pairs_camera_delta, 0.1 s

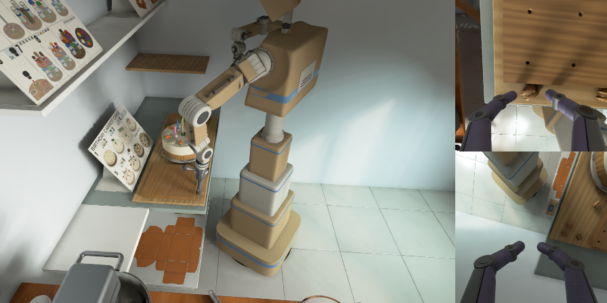R 55 -411 1777, -3 78 62, -98 9 -16, 19, tips 0 -18 146, 0 17 146. L -139 180 1393, -13 78 61, -4 -62 78, 45, tips 0 31 146, 0 -31 147. Base. Camera 1893, 3 -78 -62

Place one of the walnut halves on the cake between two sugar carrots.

R: position x=+0 y=+0 z=+0 rotation rx=-0.1 ry=+0.0 rz=+0.1 grip=+1 index index_x=+0 index_y=+0 index_z=+0 | L: position x=+0 y=-11 z=-4 rotation rx=+0.0 ry=-0.1 rz=+0.0 grip=-1 thumb thumb_x=+0 thumb_y=+1 thumb_z=+0 index index_x=+0 index_y=+0 index_z=+0 | base forward=+0 left=+0 turn_left=+0.0
